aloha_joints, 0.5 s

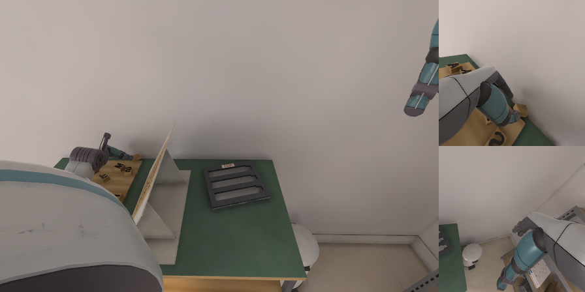R joints 118 20 -64 111 70 -113 81, 597 76 1374, 0 0 -100, 100 0 0, 119, tips 21 -14 152, 30 130 154, 6 130 155. L joints -8 27 60 99 28 -53 79, 309 921 876, 72 9 -69, 23 -97 11, 21, tips 22 -29 153, 23 -87 155, 9 -55 93. Torso joints 510. Base. Camera 153 65 1495, 53 60 -60, 75 -66 0
[-0.143, 0.471, 1.054, 1.728, 0.480, -0.934, 1.372, 0.18, 0.022, -0.029, 0.153, 0.023, -0.087, 0.155, 0.009, -0.055, 0.093, 2.059, 0.351, -1.112, 1.941, 1.215, -1.973, 1.409, 1.00, 0.021, -0.014, 0.152, 0.030, 0.130, 0.154, 0.006, 0.130, 0.155, 0.510, 0.000, 0.000, 0.000]

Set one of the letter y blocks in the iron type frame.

[-0.114, 0.466, 1.030, 1.700, 0.452, -0.904, 1.372, 0.18, 0.022, -0.030, 0.153, 0.023, -0.087, 0.155, 0.009, -0.055, 0.093, 2.059, 0.351, -1.112, 1.941, 1.215, -1.973, 1.409, 1.00, 0.021, -0.014, 0.152, 0.030, 0.130, 0.154, 0.006, 0.130, 0.155, 0.510, 0.000, 0.000, 0.000]
